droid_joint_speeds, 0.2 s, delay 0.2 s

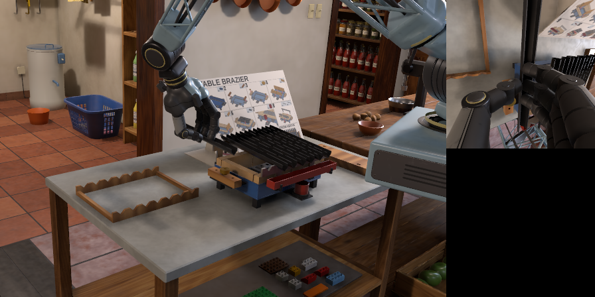R joints -45 52 -44 102 9 48 110, 691 26 177, -9 -48 -87, -26 -84 48, 0, tips 0 -9 174, 30 11 177, 0 11 178, -30 11 178. Torso joints 630. Base. Camera -57 1109 599, 50 -80 -33, -84 -54 5

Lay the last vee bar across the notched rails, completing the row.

[-0.08, -0.23, -0.04, 0.56, 0.00, -0.42, -0.09, 1.00, 0.000, 0.000, 0.000, 0.000, 0.000, 0.000, 0.000, 0.000, 0.000, 0.000, 0.000, 0.000, 0.000, 0.000, 0.000, 0.00]
